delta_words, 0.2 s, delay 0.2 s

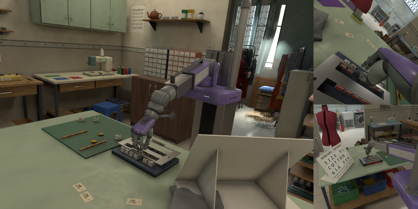R -26 439 849, 0 100 0, -64 0 -77, 16, tips 15 32 122, 24 63 123, 6 63 123, -9 31 79, -18 32 70. Base. Camera 518, 2 27 96, 100 -8 0

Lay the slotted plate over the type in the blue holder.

R down 17 close 1t500500501i500500500m500500500r500500500l500500501 B500500500
